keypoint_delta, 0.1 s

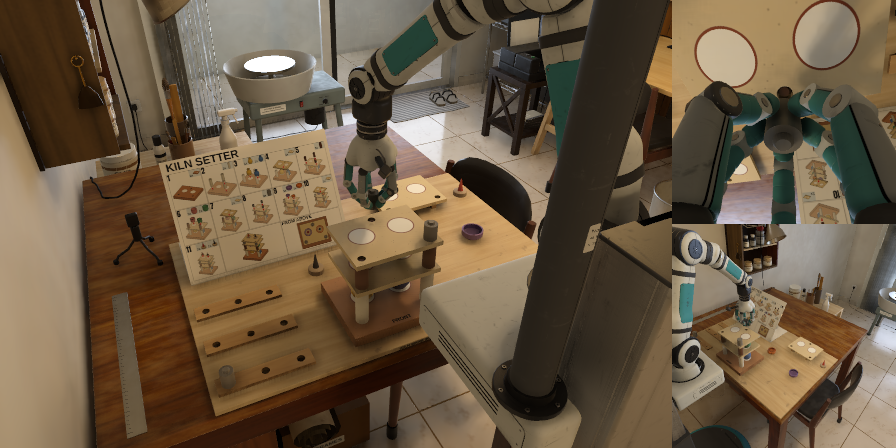R 55 600 956, 0 100 0, -73 0 68, 22, tips 0 -20 146, 18 -6 146, 11 15 146, -11 15 146, -18 -6 146. Base. Camera 860, -2 57 82, 100 4 0

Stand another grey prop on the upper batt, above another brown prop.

R499524502489499509511500489t500514492i478506486m488482487r512483488l521506487 B500500500
